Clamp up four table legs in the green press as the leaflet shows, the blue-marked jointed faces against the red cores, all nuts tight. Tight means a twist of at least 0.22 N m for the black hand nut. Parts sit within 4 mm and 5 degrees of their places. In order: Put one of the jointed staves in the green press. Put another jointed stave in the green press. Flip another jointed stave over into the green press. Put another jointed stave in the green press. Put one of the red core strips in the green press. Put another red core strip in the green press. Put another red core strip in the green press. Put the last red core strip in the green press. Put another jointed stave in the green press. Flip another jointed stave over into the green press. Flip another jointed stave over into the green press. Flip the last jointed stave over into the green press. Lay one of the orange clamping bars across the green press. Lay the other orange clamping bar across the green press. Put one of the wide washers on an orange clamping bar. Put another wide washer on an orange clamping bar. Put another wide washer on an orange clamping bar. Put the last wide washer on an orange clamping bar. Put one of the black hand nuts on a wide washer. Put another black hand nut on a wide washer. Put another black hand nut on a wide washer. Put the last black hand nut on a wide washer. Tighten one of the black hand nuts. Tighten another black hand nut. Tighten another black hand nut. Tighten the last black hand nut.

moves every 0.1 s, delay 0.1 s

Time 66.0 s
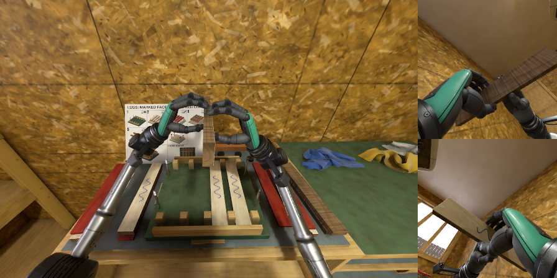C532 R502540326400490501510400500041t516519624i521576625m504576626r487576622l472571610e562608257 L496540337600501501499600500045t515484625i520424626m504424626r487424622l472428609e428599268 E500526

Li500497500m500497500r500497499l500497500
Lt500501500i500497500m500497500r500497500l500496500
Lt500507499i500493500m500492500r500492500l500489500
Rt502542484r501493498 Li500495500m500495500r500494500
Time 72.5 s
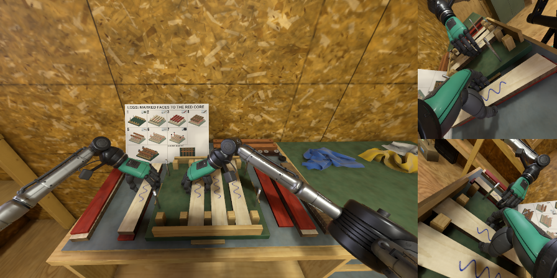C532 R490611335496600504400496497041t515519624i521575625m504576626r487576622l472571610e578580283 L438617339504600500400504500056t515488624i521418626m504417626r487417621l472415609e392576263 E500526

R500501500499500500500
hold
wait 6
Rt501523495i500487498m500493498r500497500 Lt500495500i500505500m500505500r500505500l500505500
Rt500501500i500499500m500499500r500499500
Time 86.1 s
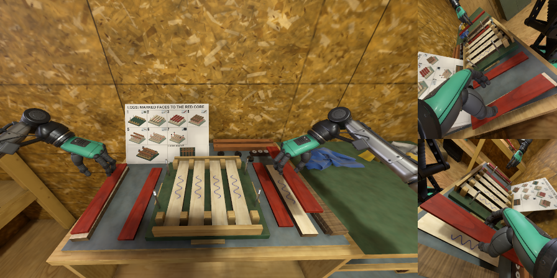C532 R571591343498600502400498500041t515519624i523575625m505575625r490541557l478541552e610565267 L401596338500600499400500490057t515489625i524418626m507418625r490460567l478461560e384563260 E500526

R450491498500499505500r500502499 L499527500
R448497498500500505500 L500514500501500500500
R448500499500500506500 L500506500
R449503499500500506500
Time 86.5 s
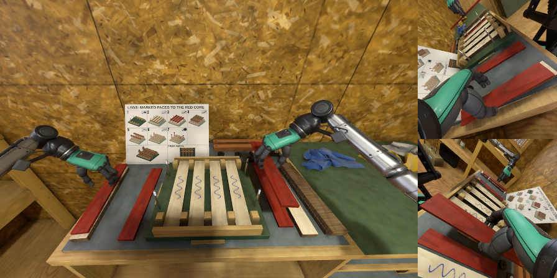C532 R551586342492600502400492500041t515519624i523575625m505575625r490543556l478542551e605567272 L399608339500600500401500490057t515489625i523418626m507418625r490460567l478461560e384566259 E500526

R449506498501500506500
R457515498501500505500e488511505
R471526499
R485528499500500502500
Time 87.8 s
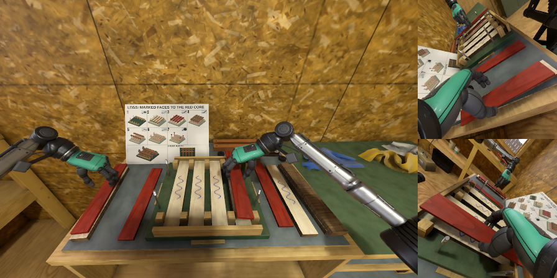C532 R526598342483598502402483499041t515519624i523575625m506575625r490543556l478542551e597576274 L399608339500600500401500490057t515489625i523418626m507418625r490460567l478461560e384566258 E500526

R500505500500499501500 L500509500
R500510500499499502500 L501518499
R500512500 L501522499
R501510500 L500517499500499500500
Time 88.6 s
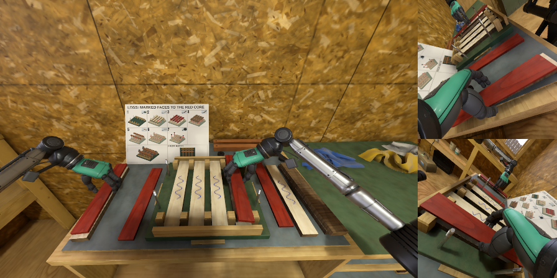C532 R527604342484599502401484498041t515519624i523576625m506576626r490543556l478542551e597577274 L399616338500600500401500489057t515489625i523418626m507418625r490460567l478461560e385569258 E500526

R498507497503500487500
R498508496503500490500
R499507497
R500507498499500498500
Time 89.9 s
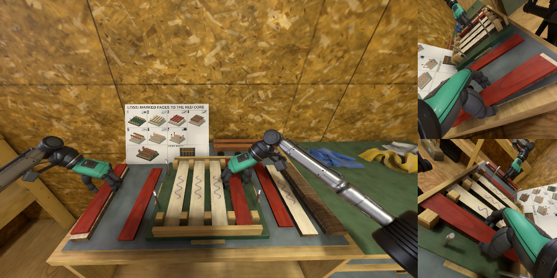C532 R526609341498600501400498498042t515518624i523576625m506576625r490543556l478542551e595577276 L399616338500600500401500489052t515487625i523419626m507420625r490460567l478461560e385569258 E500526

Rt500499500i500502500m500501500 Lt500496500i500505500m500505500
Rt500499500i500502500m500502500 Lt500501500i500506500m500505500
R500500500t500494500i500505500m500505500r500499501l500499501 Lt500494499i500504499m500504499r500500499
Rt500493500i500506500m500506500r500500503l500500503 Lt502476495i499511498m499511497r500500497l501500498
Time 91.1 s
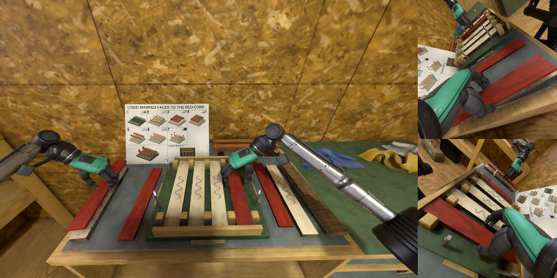C532 R527602341498600501400498498055t515511624i523582625m506582626r490541565l479539559e595574277 L400609338500600500401500489042t515482624i524425625m506425625r491460560l479461554e384567258 E500526

R531466505500501499500 L519452500500501499500r500499498l500499498
R542480507e516485495 L532462500500502498500
R549492508 L543473500500502497500e503498507
R551501508 L550487500500502496500t505457483r499499499l500499499e504502506
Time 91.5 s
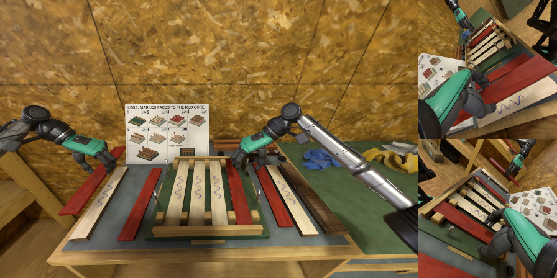C532 R538588343499600501400499499055t515511624i523582625m506582626r490540566l479539559e599568277 L407590339501600500401501490042t515482624i524425625m506425625r491460557l479460552e384563260 E500526

R550505508 L552494501500502496500
R542518506 L553499501500502496500
R533531505 L554500500500502496500r500498499l500499499
R519539503 L554500500500502495500
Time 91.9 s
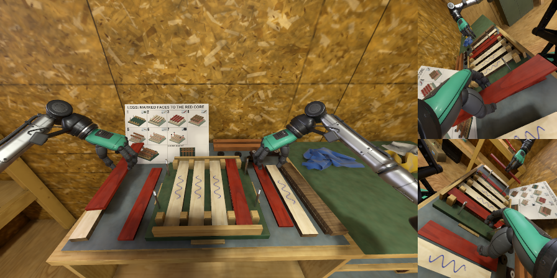C532 R557591346499600501400499499055t515511624i523582625m506582626r490540566l479539559e605566273 L428586339506600500400506493042t515481624i524425625m506425625r490459556l478459551e387565263 E500526

R508538501 L553500501501502495500
R501529500 L553500501501502496500
R500519500 L553500500501502496500
R499509499 L552503500501502496500
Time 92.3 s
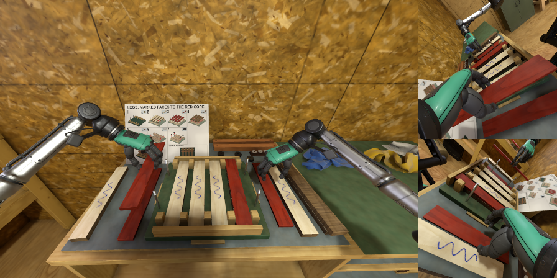C532 R563606347499600501400499499055t515511624i523582625m506581626r490540566l479539559e605570271 L450587339511599501401511495042t515481624i524425625m506425625r490457556l478458550e393569269 E500526

L549509500501502496500e517509512
L537521500500502497500
R500499500 L523529500
L510527500
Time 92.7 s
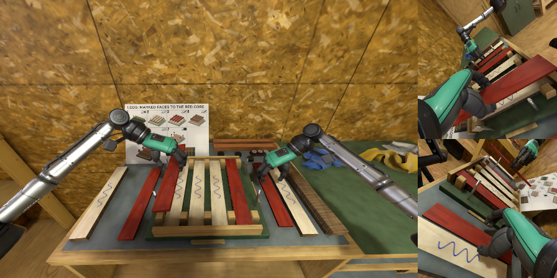C532 R562608347500600501400500499055t515511624i523582625m506581626r490540566l479539559e605571270 L470592340516599500401516499042t515481624i524425625m506425625r490457556l478458550e401575273 E500526

L502518500
L499508500
hold
hold
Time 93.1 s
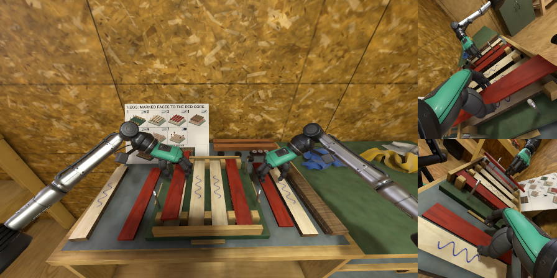C532 R563608347500600501400500499055t515511624i523582625m506581626r490540566l479539559e605571270 L472599340516599500401516499042t515481624i524425625m506425625r490457556l478458550e402577272 E500526

hold
hold
R495502499t500502500i500499500m500498500 L499505501500500498500
R490505499t501509500i500496500m500495499r500500499l500500499 L499510501500499498500
R491512499t500503500i500499500m500498499r500501500l500500501 L499512501499499498500
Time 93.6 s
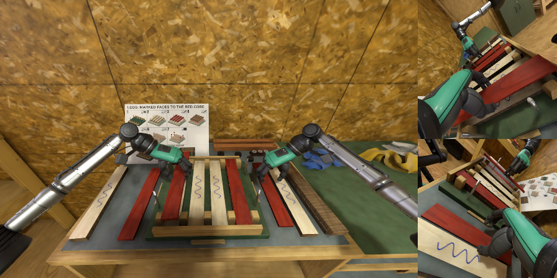C532 R561608347500600501400500499053t515513624i523581625m506580626r490540566l479539559e605571270 L472600340518598501402518498042t515481624i524425625m506425625r490457556l478458550e401577272 E500526

R496517500t500499500m500501500r500500501l500500501 L499510500
R500516500r500500501 L498506500
R500512499 L496503499501500501500
R500509499 L497502499502500507500
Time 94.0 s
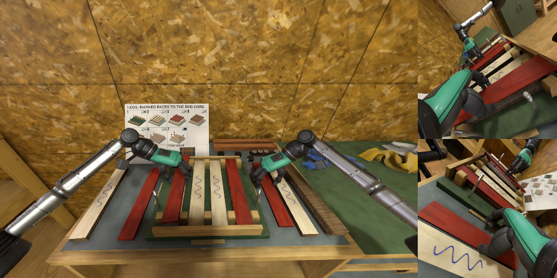C532 R560614347500600501400500499051t515514624i523580625m506580625r490540566l479539560e604574270 L471604340519598500402519498042t515481624i524425625m506425625r490457556l478458550e401579271 E500526

R500507499 L501504499502500513500
R504503500 L504506498503499513500
R508501500 L504507497503499510500
R511500500 L502507497
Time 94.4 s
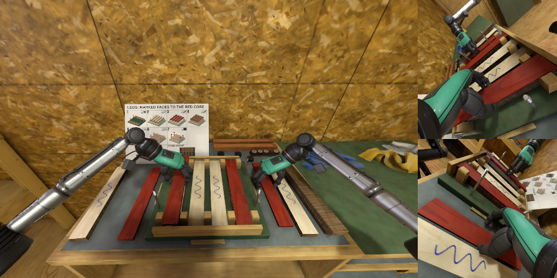C532 R561617346500600501400500499051t515514624i523580625m506580625r490540566l479539560e603575269 L471606340504600504400504497042t515481624i524425625m506425625r490457556l478458550e402577272 E500526

R510500500 L501506499499500502500
R504501500t500498500 L501506500497500500500
R499502500 L501505501496500500500
R496505500 L500503501
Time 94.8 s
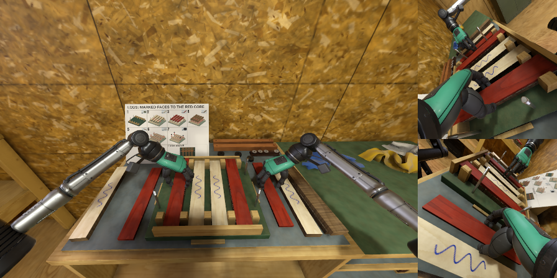C532 R563617347500600501400500499051t515514624i523580625m506580625r490540566l479539560e604574269 L472609339501600502400501497042t515481624i524425625m506425625r490457556l478458550e402578273 E500526

R497507500
hold
R499502500t500501500
hold
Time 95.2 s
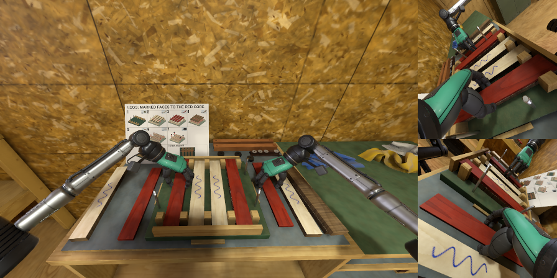C532 R562619347500600501400500499052t515513624i523580625m506580625r490540566l479539560e603575269 L472610340501600500400501497042t515481624i524425625m506425625r490457556l478458550e403578273 E500526

Rm501501500
Rt500503500i500497500m501498500 L500500500t504467490i498518496m500517495
Rt500505500i500495500m500495500 Lt501488498i499506499m500506499
R500501499 Lt500501500i500499500m500499500
Rt500505500i500495500m500495500 Lt500501500i500499500
Rt500505500i500495500m500499500 Lt500501500i500498500m500498500
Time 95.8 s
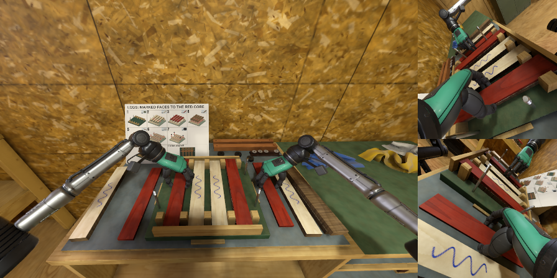C532 R562619347500600501400500499046t515515625i523576626m506576625r490540566l479539560e603575269 L472610340501600500400501497046t515484624i524424625m506423626r490457556l478458550e403578273 E500526

Rt500501500i500499500 Lt500501500i500498500m500498500
Rt501518497i499493499m500492498r500500498l500500498 Lt500506500i500495500m500495500r500501501l500501501
Rt503534491i499485496m499484495r500500497l501500497 Lt500507500i500494500m500494500r500501502l501503503
Rt504544484i498478494m499480492r500500497 Lt500504500i500497500m500497500r500501505l500501504
Rt504542485m499480492r500500497l501501497 Lt500499500m500501500r500501504l500501503
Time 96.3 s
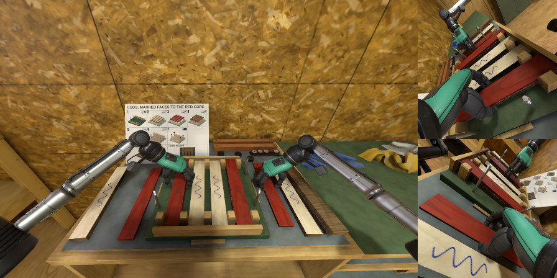C532 R562619347500600501400500499043t515517624i523575625m506575625r490540564l479539558e604575269 L472610340501600500400501497056t515489624i524418626m507418625r490458557l478459552e403578273 E500526

R500499500t505544484i498477494m500478492r500500497 L500498500t500498500i500501500m500501500r500501506l501501505
R500490500r500500497l501500498 L500489500r500501505l501501504
R501477500m499478492r500500497l500500498e504489502 L500476500r500501504l501500504
R501460500 L497461500r500500502l500500502
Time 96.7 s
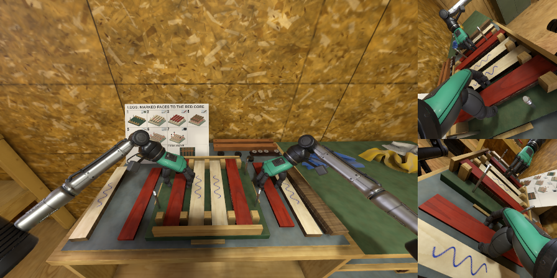C532 R562618346500600501400500499041t515518624i524574625m507574625r490540561l479540555e604575269 L472608339501600500400501497056t515488624i524418626m506418625r490459564l479461557e403577273 E500526

R500449500r500501497l500500498 L491454499
R494445499 L475459497500501501500
R486446499500500501500l500501498 L459471495
R471456497500500502500r499501499 L447486495
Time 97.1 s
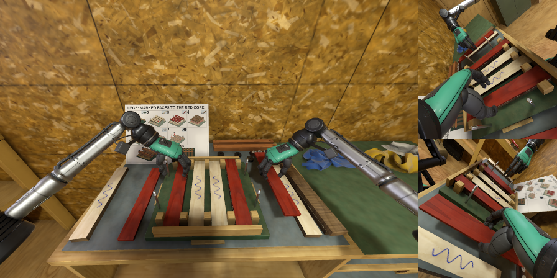C532 R562600347499600501400499499041t515517625i524574625m506574625r491541558l479540553e605569271 L467593340501600501400501498056t515488624i524418626m506418625r490460566l479461559e401572275 E500526

R458468495500500504500 L444498495499501500500e475491480
R449483494500500505500 L447513495
R445492495500500505500r500501499l500501499e486505510 L455526495499501501500
R444498494500500505500e484506510 L471538497
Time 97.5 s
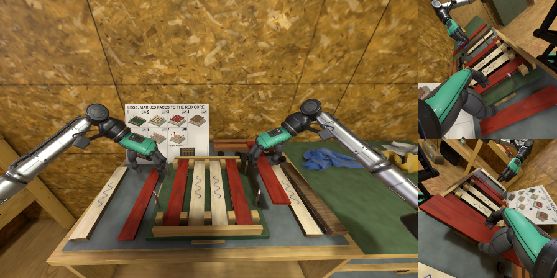C532 R547586345495600502400495499041t515517625i524574625m506574625r490542557l478541551e602567276 L446590337501600501400501499056t515488624i524418626m506418625r490460566l479461559e391568268 E500526

R444499494500500506500e482508510 L486542499500501501500
R445503494500500506500e480510510 L496536500
R447506495501499505500 L500524500
R456516495501499505500 L501511500
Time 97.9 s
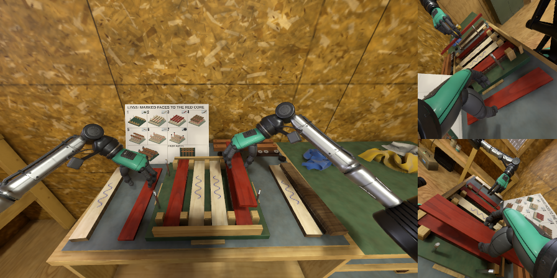C532 R523586343487599501401487499041t515517625i524574625m506574625r490542556l478542551e594570280 L437606336500600500400500500056t515488624i524418626m507418625r490460566l479461559e389571262 E500526

R467527496501500504500
R482528497
R494521499
R500511500
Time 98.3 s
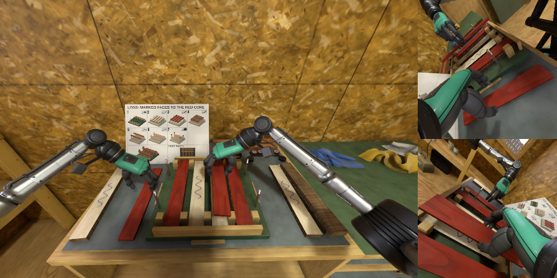C532 R508595342483598502402483498041t515517625i524574625m506574625r490542556l478542551e588576281 L438609336500600500400500500056t515488624i524418626m507418625r490460566l479461559e389572262 E500526

hold
hold
hold
hold
R499505500499500501500 L500507500t500497500i500501500m500502500
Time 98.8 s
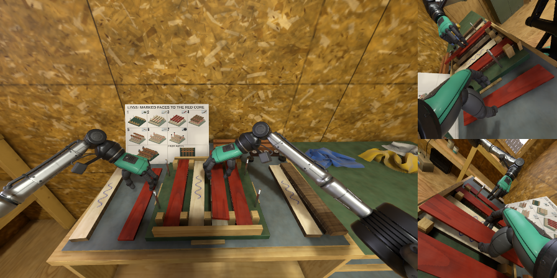C532 R508598342482598502402483498041t515517625i524574625m506574625r490542556l478542551e588577280 L438609336500600500400500500056t515488624i524418626m506418625r490460566l479461559e389572262 E500526

R498510500498500501500 L500516500t501490499i500505499m500505499r500500499l500500499
R498512500498500501500 L500522499t500496500i500502500m500502500r499500500l501500500
R500510500 L500522499t500502500m500499500r500500501
R503506500 L500519499i500498500r500500501l500500501
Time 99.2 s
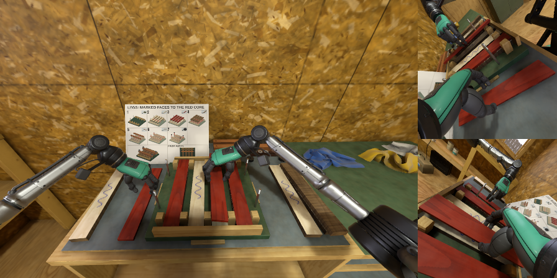C532 R508602342481598500402481499041t515517625i524574625m506574625r490542556l478542551e587578280 L437616336500600500400500500047t515482624i524421625m506421625r490460565l479461559e390574261 E500526

R505502500501500499500 L501514499i500499500
R503502500502500493500
R498505499503500487500 L500503500
R497507497503501487500
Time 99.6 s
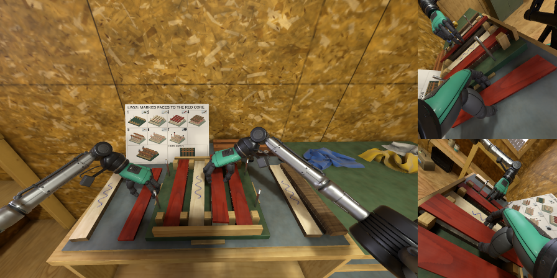C532 R509603342487599502401487498041t515518624i524575625m506574625r490542556l478542551e588579279 L438620336500600500400500500052t515486624i524420625m506419625r490460566l479461560e390576261 E500526

R498507496503501491500 L500500500
R499506498502500495500
R500506500500500498500
R500507501497500500500
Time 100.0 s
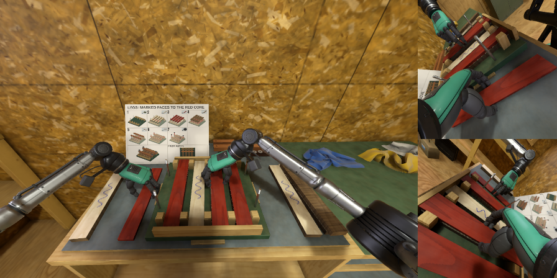C532 R508606341499600505400499499041t515518624i524574625m506574625r490542556l478542551e586577281 L438621336500600500400500500052t515486624i524420625m507420625r490460566l479461560e390576260 E500526

R500506501495500500500
R500503501
hold
hold
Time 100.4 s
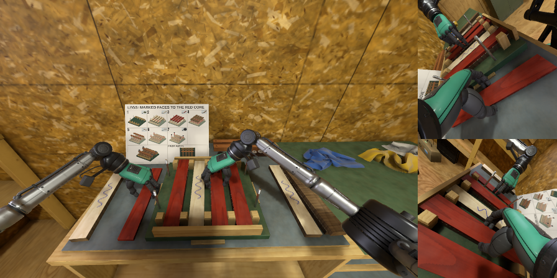C532 R508609341499600500400499499041t515518624i524574625m506574625r490542556l478542551e585577282 L438621336500600500400500500052t515486624i524420625m506420625r490460566l479461560e390576260 E500526

Rt502523495i499488498m500488497 Lt500495500i500505500m500505500
Rt501500500i500499500m500499500
Rt500499500i500501500m500501500 Lt500495500i500505500m500505500
Rt500499500i500501500m500501500 Lt500501500i500502500m500499500
Rt500499500i500502500m500502500 Lt501485497i499507499m500507498r500500499l500500499
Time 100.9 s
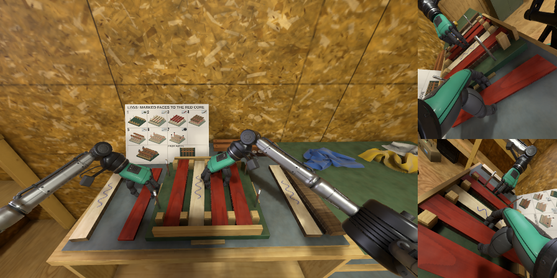C532 R508608341499600500400499499046t515515625i524576626m506576625r490542556l478542551e585577282 L438620336500600500400500500046t515484624i524423626m507423625r490460566l479461560e390576260 E500526

Rt500498500i500502500m500502500 Lt502468492i498515497m499515496r500500497l501500497
Rt500493500i500507500m500508500r500500503l500499503 Lt504457485i498522495m499521493
Rt500496500i500506500m500506500r500499504 Lr500500497l501499497
Ri500502500m500502500r500498507l501498506 Lt504458484i498524494m499523492r500500497l501500497
Rt500501500l501499503 Lr500500497l500500498
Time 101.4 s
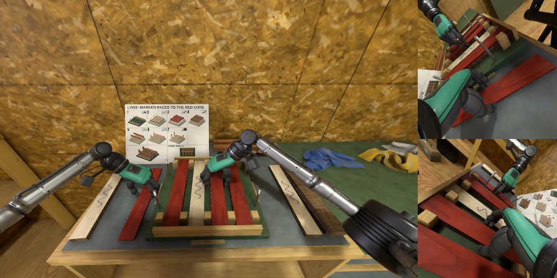C532 R508608341499600500400499499057t515510625i524582626m506583626r490542559l478541553e585577282 L438621336500600500400500500042t515481624i524424625m506424625r490460563l479461557e390576260 E500526

R500495500r500500503 L500494500r500500497l500500498
R501486500t500501500r500500502l500500502 L500484500
R502473500t500501500r500500502 L500469501m500522493r500499497l500499498
R504461500r500500502e504483508 L501456500
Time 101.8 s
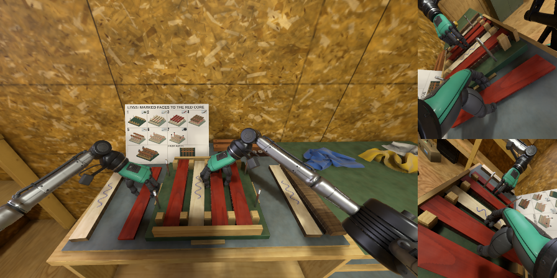C532 R508606341499600500400499499056t515511625i524582626m506582626r490541564l479540557e585576282 L438618336500600500400500500042t515481624i524425625m506425625r490460559l479461554e390575261 E500526

R513457499l500500502 L504447500
R528462499r500500501 L508445500t504457483r499499499l500499499
R541474499 L519450501500500498500e505486515
R549486499l501500500 L534460502500500496500
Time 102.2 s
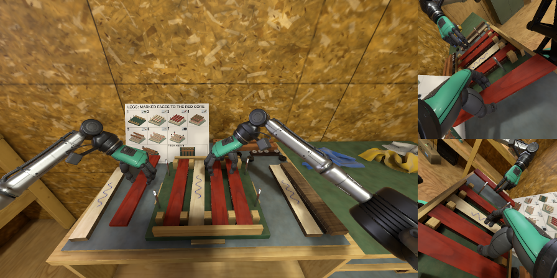C532 R514590341499600501400499499055t515512625i524582626m506582626r490540566l478539559e589570284 L439598336500600500400500500042t515481624i524425625m507425625r490459557l478459552e390570264 E500526

R553495499 L546474503500500495500m499522492r500499499l500499499
R554499499 L552487503500500495500
R553499500 L554495504500500495500
R553498499500500499500 L555499504500500495500
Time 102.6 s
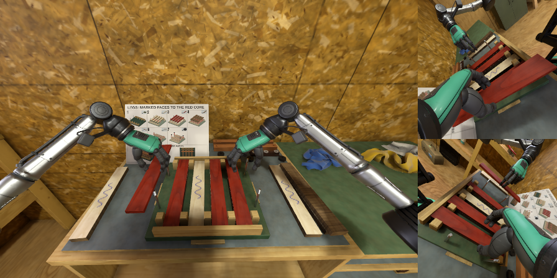C532 R537587341498600501400498499055t515512625i524582626m506582626r490540566l479539559e601568275 L459587338506600500400506500042t515481624i524425625m507424625r490458556l478458551e398570273 E500526

R553498499 L555500504501499494500
R553498499 L555502503501499494500
R551498499 L549511503501500495500
R547498499e515490487 L537524503501500496500e516511505
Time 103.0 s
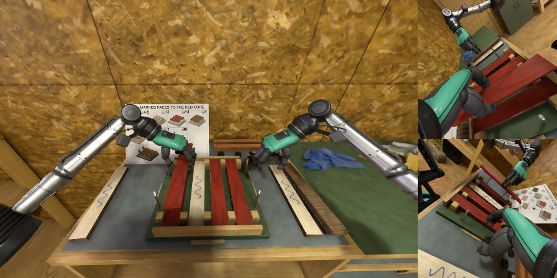C532 R556586340499600501400499499055t515512625i524582626m506582626r490540566l479539559e607566270 L479587340513599501401513499042t515481624i524425625m507424625r490458556l478458551e406573278 E500526

R538498499 L523530502
R527498499 L509526501
R515499499 L502516500
R506500500 L499507499500500499500
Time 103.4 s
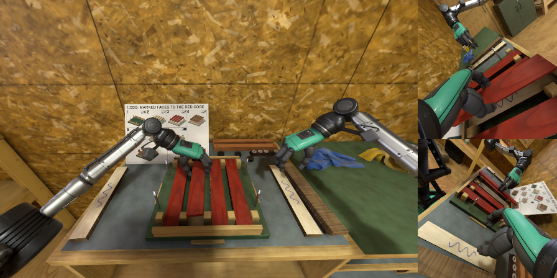C532 R573585340499600501400499499055t515512625i524582626m506582626r490540566l479539559e612563266 L490598340516599501401516499042t515481624i524425625m507424625r490458556l478458551e411577279 E500526

hold
hold
hold
hold
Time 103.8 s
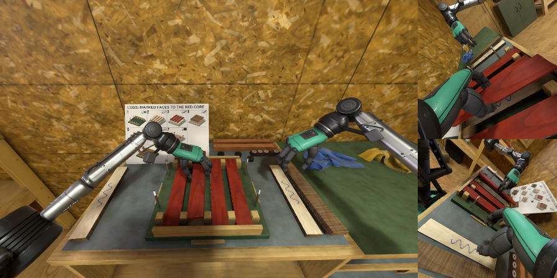C532 R574586340499600501400499499055t515512625i524582626m506582626r490540566l479539559e612563266 L490599340517599501401517499042t515481624i524425625m507424625r490458556l478458551e410578279 E500526

Ri500501500
Rt500495501i499507501m500504501r500499505l500499501
Rt500486501i498515501m499512501r499501525l501497515
Rt500480499i498520499m498519500r497527550l499509538
Rt500483497i498513498m498519499r497554547l495542545
Ri499508498r498562525l492566524
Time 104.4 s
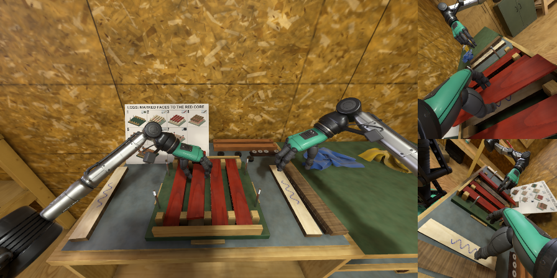C532 R574586340499600501400499499090t515494625i522601626m505598626r488553609l479541590e612563266 L490599340517599501401517499042t515481624i524425625m507424625r490458556l478458551e410578279 E500526

Rr500534505l494549504
Rr501515498l499522495
Rr500507499l500506497
Rl500505497
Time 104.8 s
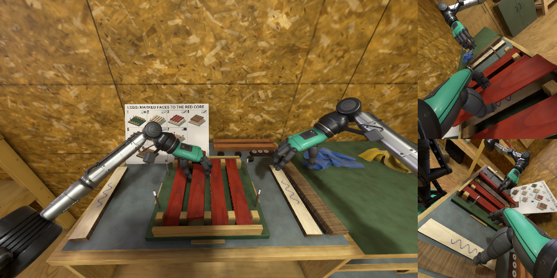C532 R574586340499600501400499499096t515488623i521605625m504606626r488603622l472601604e612563266 L490599340517599501401517499042t515481624i524425625m507424625r490458556l478458551e410578279 E500526

hold
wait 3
R509501499t500506502i500498501m500499500r500498500l499497502 L499505500500499499500
R519502499500499501500t500513502i500493501m500493500r500493500l500493504 L499510500
R530504498500498502500t500516501i500488501m500489500r500488500l500489505 L499513500500499499500
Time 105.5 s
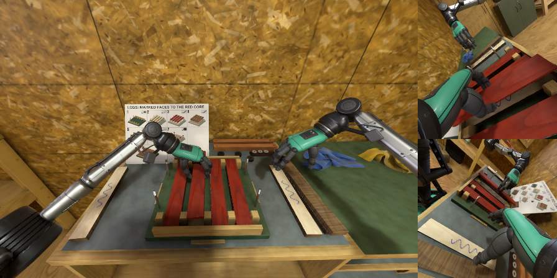C532 R575586340499600501400499499096t515489623i521604625m504606626r487606622l472600604e612562266 L490599340517598501402517499042t515481624i524425625m507424625r490458556l478458551e410578278 E500526

R536508498500497503500i500488500m500489500r500489500l500491503 L500510500
R538518497500497502500t500509500i500490500m500489500r500489500l500491502 L497506500
R533528498501498502500t500505500i500490500m500488500r500488500 L495503500500500501500
R521533498t500505500i500497500m500490500r500495500 L498503499501500507500
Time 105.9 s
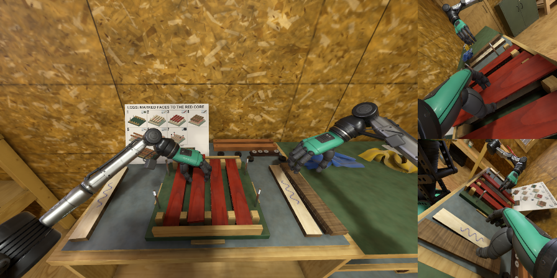C532 R589590339496600501400496495069t515506625i521589626m504592626r487592622l472587609e614562264 L489604340518598502402518498042t515481624i524425625m507424625r490458556l478458551e410580277 E500526

R509532499i500497500m500495500r500495500 L502505499502500512500
R503525500t500505500m500500499 L504506498503500513500
R500517500t501517498i500491499m500497499 L503505497503500509500
Rt500501500i500500499m500499500 L502506497502500505500
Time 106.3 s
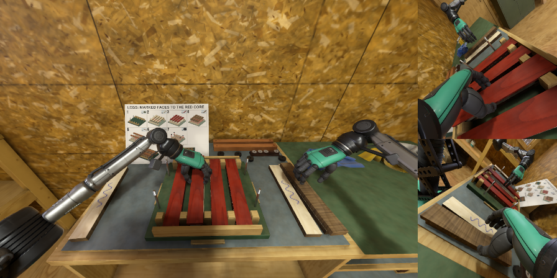C532 R594603339495600501400495495057t515511625i521584626m504583625r487584622l472585610e614565262 L489606340505600504400505498042t515481624i524425625m507424625r490458556l478458551e411578279 E500526

R499502499t500495500i500501500 L501506499500500502500
L501506500497500500500
L500505501496500500500
L500503501497500500500
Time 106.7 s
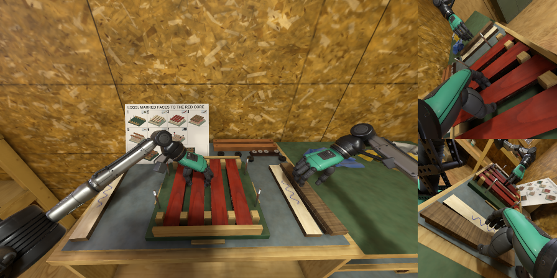C532 R594605339496600502400496495054t515513624i521582625m504582625r487583622l472585610e614566262 L490608340501600504400501498042t515481624i524425625m507424625r490458556l478458551e412578279 E500526

Lt505457483
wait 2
Lt502477495i499512498m499512497
Lt499500500i500501500m500501500
Lt500501500i500499500m500499500
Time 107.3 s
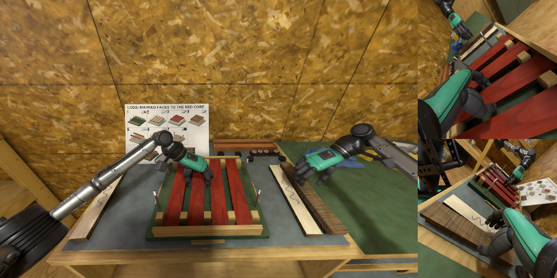C532 R594605339496600502400496495055t515512624i521582626m504582625r487583622l472585610e614566262 L489609340501600501400501498042t515481624i524424625m507424625r490458556l478458551e413578280 E500526

Lt500501500i500498500m500498500
Lt500501500i500498500m500498500
Li500497500m500498500
Lt500508499i500493500m500494500r500500503l501502502
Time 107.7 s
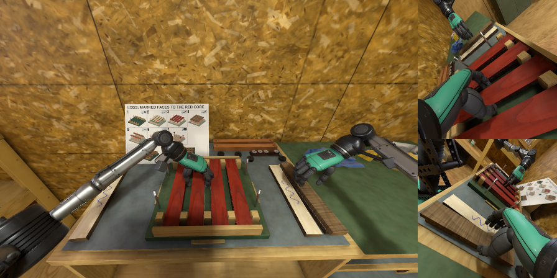C532 R594605339496600502400496495055t515512624i521582626m504582625r487583622l472585610e614566262 L489609340501600501400501498048t515485625i524422626m507422626r490458556l478458551e413578280 E500526

Lt500505500i500496500m500496500r500501504l500501503
Lt500503500i500499500m500499500r500503504l501502505
Lt500499500r500501505l500501504
R500503500 L500495500r500501505
